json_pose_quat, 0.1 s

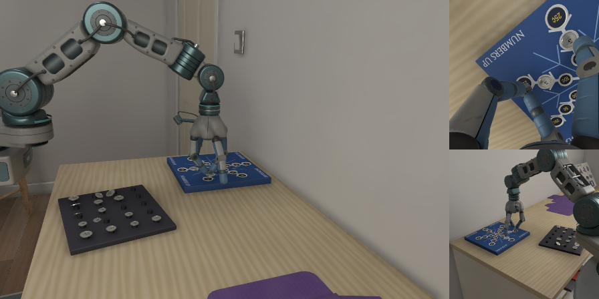R 654 -196 57, 0 0 -100, 100 9 0, 4, tips 0 -10 157, 97 0 156, 0 13 158, -97 0 156. Base. Camera 321 -1077 403, 38 88 -29, 92 -39 3
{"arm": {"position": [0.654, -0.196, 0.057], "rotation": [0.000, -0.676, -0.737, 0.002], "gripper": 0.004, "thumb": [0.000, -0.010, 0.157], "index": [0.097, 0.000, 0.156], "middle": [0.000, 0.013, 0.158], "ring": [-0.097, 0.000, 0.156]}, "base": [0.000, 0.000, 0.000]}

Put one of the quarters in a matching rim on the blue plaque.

{"arm": {"position": [0.653, -0.195, 0.047], "gripper": 0.000, "thumb": [0.000, -0.002, 0.153], "index": [0.098, 0.000, 0.156], "middle": [0.000, 0.000, 0.151]}}
